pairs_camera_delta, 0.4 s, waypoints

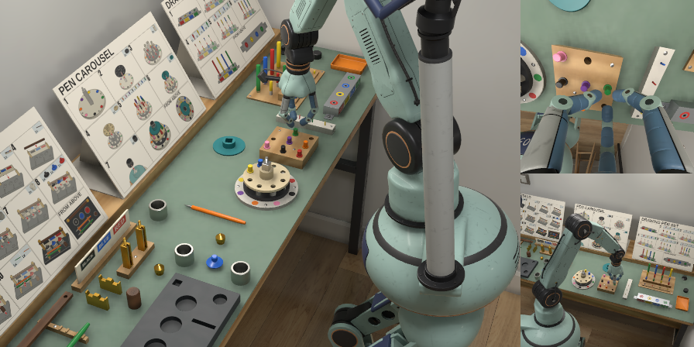R 93 -140 1994, 0 79 61, 70 -44 57, 19, tips 0 -18 146, 15 9 146, -15 9 146. Base. Camera 1187, 0 -79 -61

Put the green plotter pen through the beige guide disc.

position x=+1 y=+23 z=+18 rotation rx=+0.1 ry=-0.1 rz=+0.0 grip=-1 thumb thumb_x=+0 thumb_y=+0 thumb_z=+0 index index_x=+0 index_y=+0 index_z=+0 middle middle_x=+0 middle_y=-1 middle_z=+0 | base forward=+0 left=+0 turn_left=+0.0
